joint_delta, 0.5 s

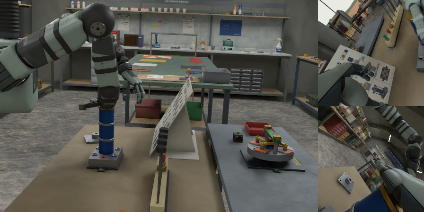R joints 125 18 22 126 -36 -2 -90, 352 41 166, 2 45 -89, -1 89 45, 25, tips 46 87 62, 22 120 81, 4 128 85, -14 121 82. L joints 134 50 46 116 35 -9 -68, 481 169 202, 0 0 -100, -69 73 0, 62, tips 13 -2 105, 20 -76 106, 5 -77 106, -9 -34 55. Torso joints 710. Base. Camera 264 -1320 502, 21 95 -21, 98 -21 4

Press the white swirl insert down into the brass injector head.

R518512504509500487520499t500500500i500500500m500500500r500500500 L504503500505502501502499t500499500i500500500m500501500r500500500 B500500500
